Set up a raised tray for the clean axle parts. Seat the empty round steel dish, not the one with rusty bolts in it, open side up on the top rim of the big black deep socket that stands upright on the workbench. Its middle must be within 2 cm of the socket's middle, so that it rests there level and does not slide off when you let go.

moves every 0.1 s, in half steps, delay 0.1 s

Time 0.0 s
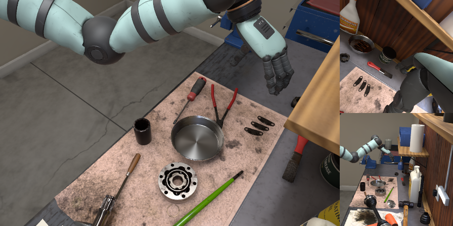C551 R548593356500600500578500438096t515488623i526605624m505606625r484606622l460602603e464574360

hold
B495500500
B484500500
B469500500
B456500500
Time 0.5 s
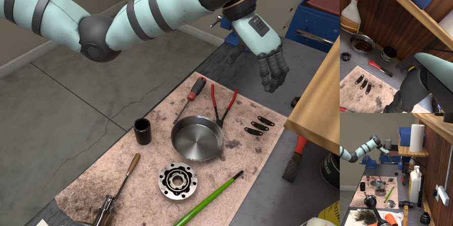C551 R545593359500600500578500438096t515488623i526605624m505606625r484606622l460602603e461574362

B447500501
B444500501
B448500500
B456500500
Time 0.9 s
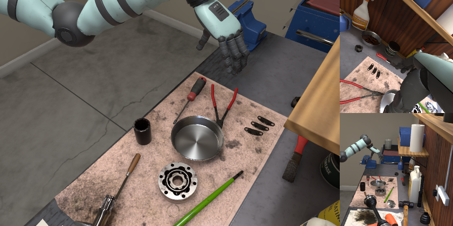C551 R527593374500600500578500438096t515488623i526605624m505606625r484606622l460602603e444574376

B468500500
B483500500
hold
hold
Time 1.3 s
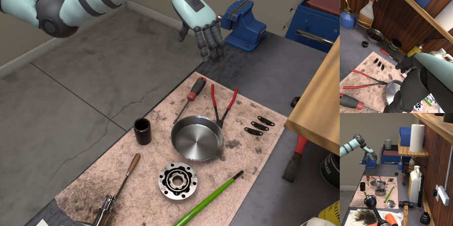C551 R517593382500600500578500438096t515488623i526605624m505606625r484606622l460602603e432574385

hold
hold
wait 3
Rr501492501l500499501
Rr503462496l504480506
